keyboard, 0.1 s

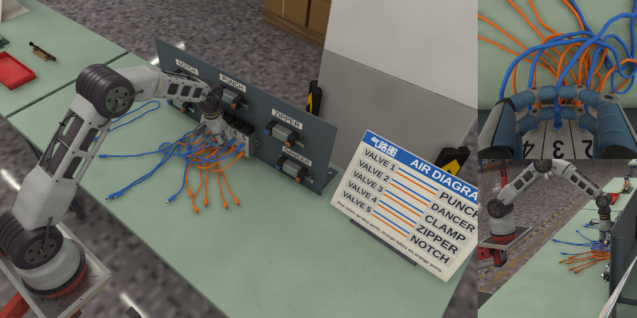R -105 996 980, 4 100 5, -77 0 64, 0, tips 18 -7 129, 18 8 129, -18 11 131, -18 -11 131. Base. Camera 1089, -2 74 67, 100 2 0

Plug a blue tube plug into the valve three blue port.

> d2 w3
